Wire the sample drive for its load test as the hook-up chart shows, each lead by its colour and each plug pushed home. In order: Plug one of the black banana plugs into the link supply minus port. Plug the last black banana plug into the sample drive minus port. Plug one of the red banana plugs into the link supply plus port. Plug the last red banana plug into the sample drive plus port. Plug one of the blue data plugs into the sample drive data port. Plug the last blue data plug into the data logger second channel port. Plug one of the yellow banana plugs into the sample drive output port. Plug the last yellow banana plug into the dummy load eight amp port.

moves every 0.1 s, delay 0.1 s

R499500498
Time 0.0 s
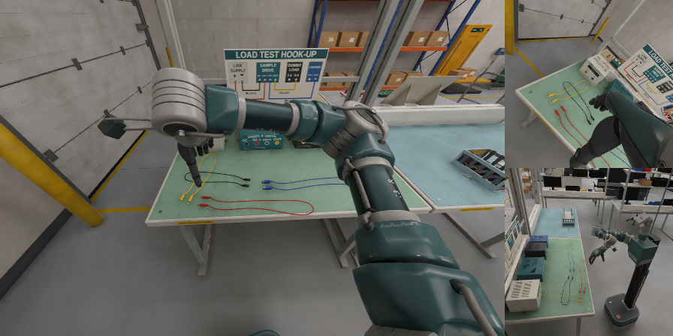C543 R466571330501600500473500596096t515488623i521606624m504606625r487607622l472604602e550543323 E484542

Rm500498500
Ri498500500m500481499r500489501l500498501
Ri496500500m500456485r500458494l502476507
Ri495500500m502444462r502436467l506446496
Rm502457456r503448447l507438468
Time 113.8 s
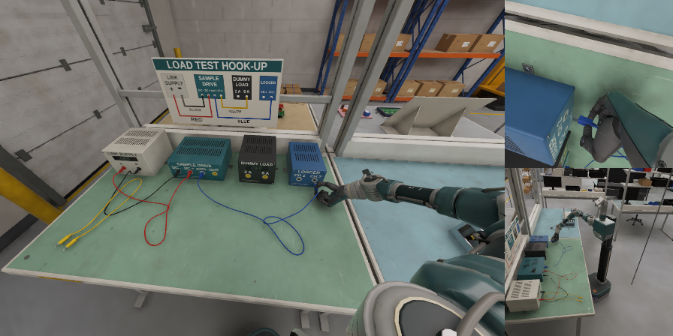C542 R568639368416511553508599492002t518534606i518557608m506545563r490543556l478542551e614558279 E475542

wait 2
R500498501502500499500
R500497504503499499500
R500498506504499499500
R500499505
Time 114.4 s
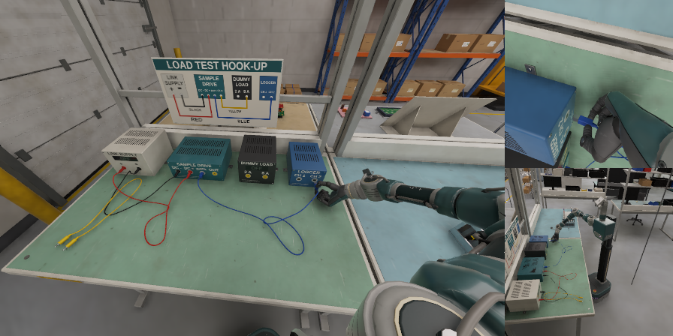C542 R568639369416510553509599494002t518534606i518557608m506545563r490543556l478542551e613558279 E475542

R500499504502500499500
R499498503
R499498503
R500499503
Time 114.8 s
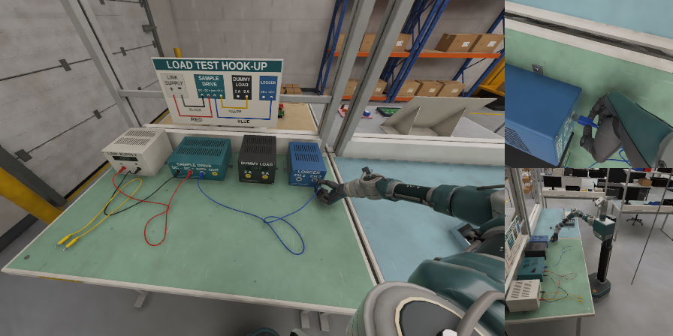C542 R569639372415510553510599497002t518534606i518557608m506545563r490543556l478542551e613558281 E475542

R500499503
R500499502
Rt501508497i502492496
Rt501509496i502491495
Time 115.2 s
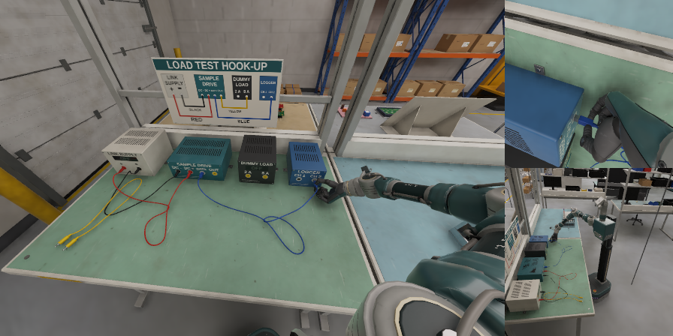C542 R569639373415510552510599497002t518535606i518558608m506545563r490543556l478542551e612558282 E475542

Rt501511495i502489494
R499498501t501512494i502487493
Rt502514492i503486491
Rt502515492
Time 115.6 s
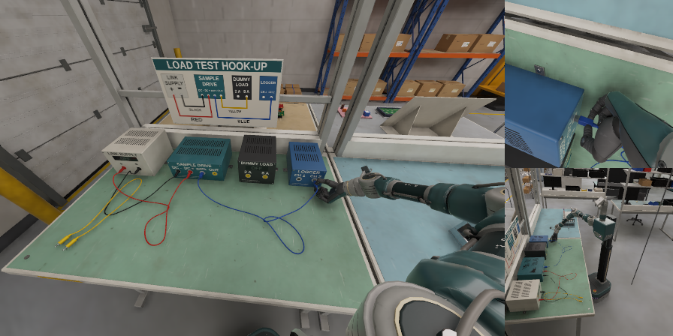C542 R569639373416510553510599497002t518535606i518558608m506545563r490543556l478542551e612558282 E475542

hold
hold
R499498503t503518490i504483488
R499498505t503519489i504482487
R499497507t503520489i504480487
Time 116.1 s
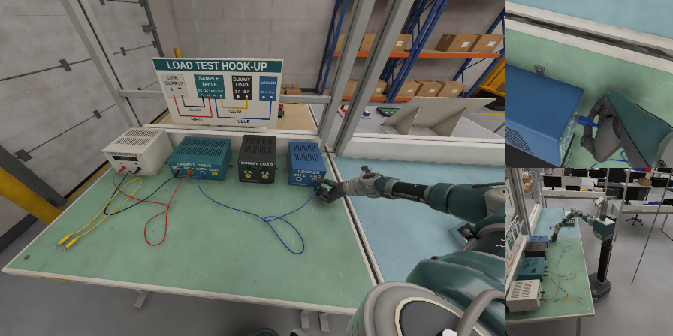C542 R569639373415510553510599497001t518535606i518558608m506545563r490543556l478542551e612558283 E475542

R499497508t503520488
R499496509
R500496510
R500496511t504519489i504479485
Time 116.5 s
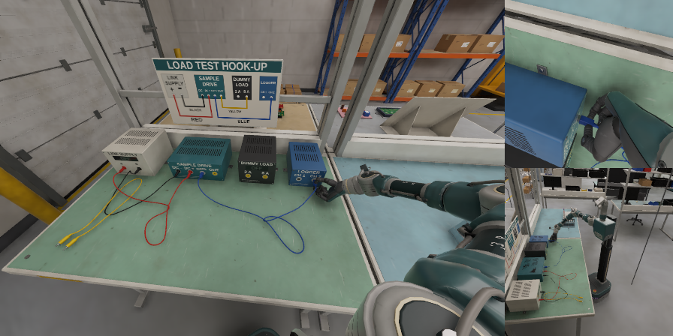C542 R569639375415510552510599497001t517536606i519558609m506545563r490543556l478542551e611559285 E475542

R500496512
R500497511
hold
hold
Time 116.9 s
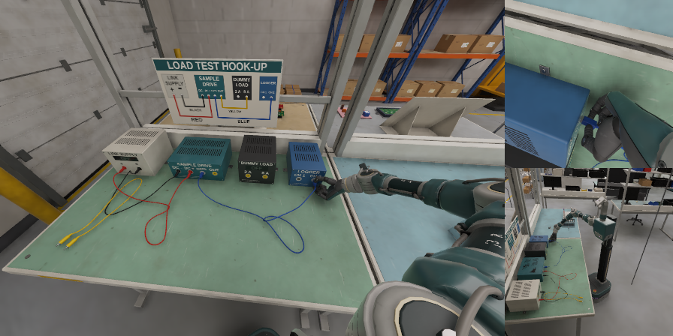C542 R569639377415510552510599496001t516536606i518558609m506545563r490543556l478542551e611559286 E475542

hold
hold
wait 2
R500497504t502510495i502488493
R500498503t500499500i500499500
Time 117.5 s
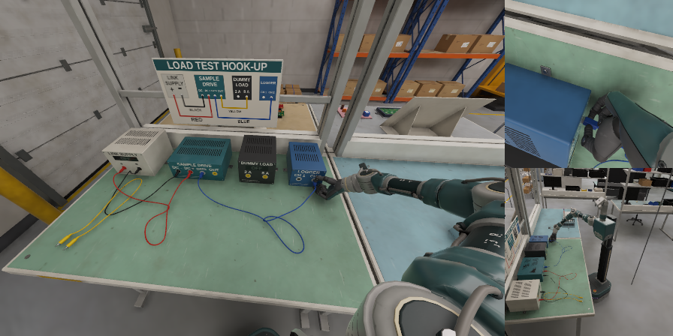C542 R569639377415510552510599496001t517536606i518558609m506545563r490543556l478542551e610559286 E475542

R499499500i500501500
R499500498t500498500i500502500
R499500494
R499499491i500501500
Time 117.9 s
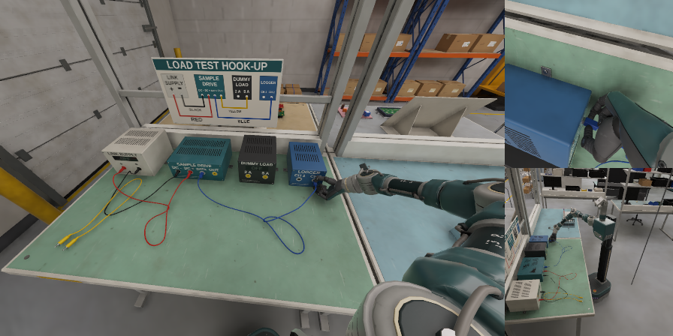C542 R569639377416510553510599497003t516534606i518560609m506545563r490543556l478542551e611559285 E475542

R499499490t500499500
R499500490i500501500
R499500491i500501500
R499500491t500501500
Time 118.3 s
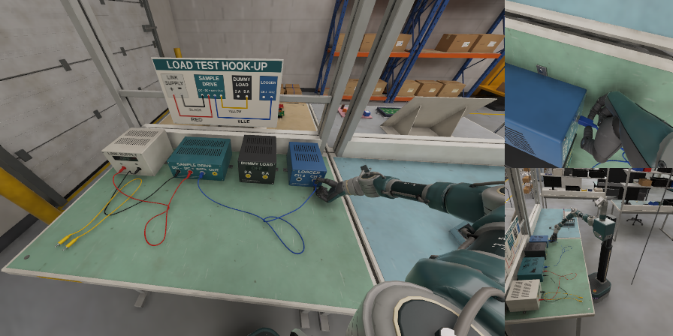C542 R569639374416510553510599497004t516533606i518560609m506545563r490543556l478542551e612558283 E475542

R499500492i500502500
R499500493
hold
R499500496i499503501
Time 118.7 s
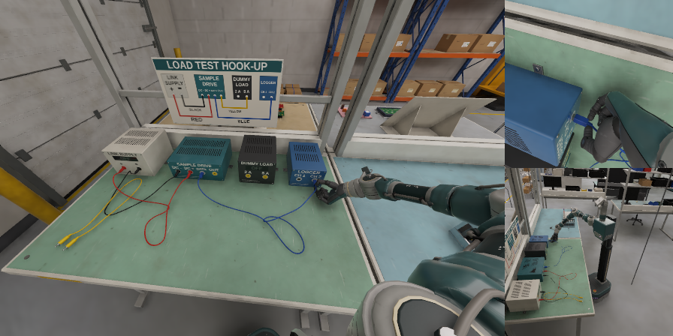C542 R569639372416510553510599497004t516534606i519559608m506545563r490543556l478542551e613558281 E475542

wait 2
Ri499503501
hold
Rt501502500i500497499m500499511r500497510l501497509
Rt501504501i501494499
Ri501494499r500498509
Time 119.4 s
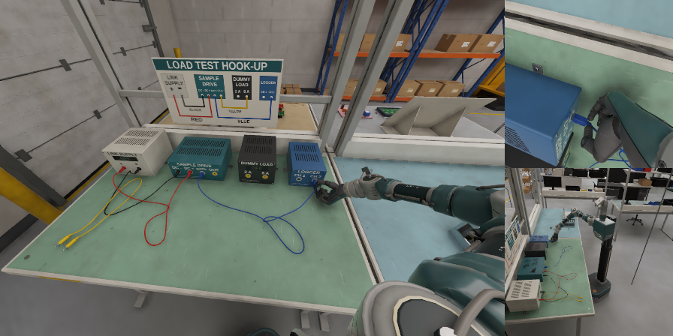C542 R569639371415510552510599497001t517535606i518559609m506544568r490541560l479539555e613558281 E475542

Ri501494499
Rt500500498i500498498m500500501
Rt501504496i501495496m500500498r500500498l500501498
Rt501507494i502492494m500500497r500500497l501500497
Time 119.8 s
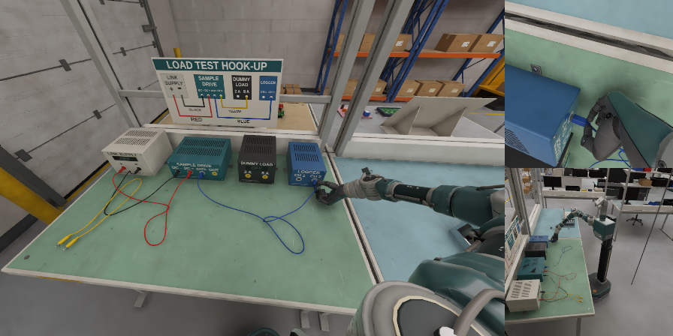C542 R568639371415510553510599497000t517535606i519556608m506544573r490540566l479539560e613558281 E475542

Rt501508495
Rt501509496m500500497r500500497l501500497
Rm500500497r500500497
Ri501491495m500500497l500500497
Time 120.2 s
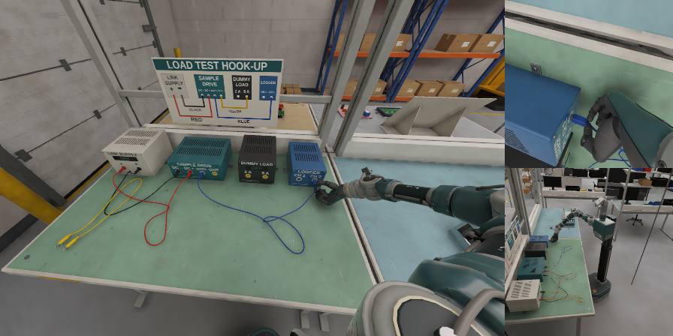C542 R568639371415510553510599497000t518535606i519556608m506544570r490540562l479539556e613558281 E475542

Rm500500497r500500497l500500498
hold
Rm500500497r500501497l500501498
hold
R500498500t502514492i503487492m500501498
R502497501t503519488i504482487m500501498r500501499l500501499
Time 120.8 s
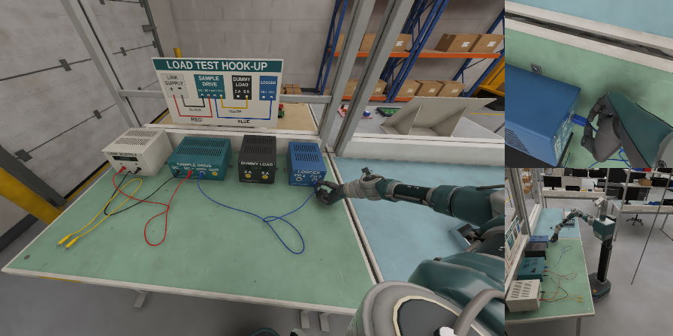C542 R568639371416510553510599497000t517535606i519556608m506544565r490541558l479540553e613558281 E475542

R502497503t503520488
R501496506i504481487r500501499l500501499
R500496509r500501499l500501499
R500496512i505480486
